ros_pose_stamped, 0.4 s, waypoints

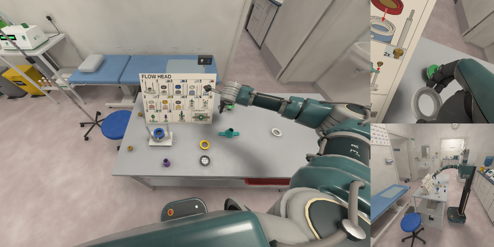R 560 -310 980, 0 0 -100, 81 -59 0, 50, tips 15 13 125, 24 78 126, 6 78 126, -10 42 56, -22 42 51. Base. Head -10 55. Camera 124 -18 1510, 56 -10 -82, -17 -99 0
pose: {position: {x: 0.5604, y: -0.3098, z: 0.9801}, orientation: {x: -0.891, y: -0.453, z: -0.003, w: 0.001}}
gripper: {position: 0.0497}
thumb: {thumb_x: 0.0152, thumb_y: 0.0135, thumb_z: 0.1246}
index: {index_x: 0.0239, index_y: 0.0784, index_z: 0.1256}
middle: {middle_x: 0.0060, middle_y: 0.0780, middle_z: 0.1260}
ring: {ring_x: -0.0102, ring_y: 0.0424, ring_z: 0.0559}
little: {little_x: -0.0217, little_y: 0.0416, little_z: 0.0506}
base: {forward: 0.0000, left: 0.0000, turn_left: 0.000}
head: {pan: -0.172, tilt: 0.961}

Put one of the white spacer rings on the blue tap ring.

pose: {position: {x: 0.5318, y: -0.1696, z: 1.0162}, orientation: {x: -0.797, y: -0.605, z: -0.002, w: 0.003}}
gripper: {position: 0.0349}
thumb: {thumb_x: 0.0156, thumb_y: 0.0252, thumb_z: 0.1231}
index: {index_x: 0.0234, index_y: 0.0756, index_z: 0.1251}
middle: {middle_x: 0.0060, middle_y: 0.0694, middle_z: 0.1241}
ring: {ring_x: -0.0100, ring_y: 0.0418, ring_z: 0.0562}
little: {little_x: -0.0210, little_y: 0.0408, little_z: 0.0510}
head: {pan: -0.175, tilt: 0.962}
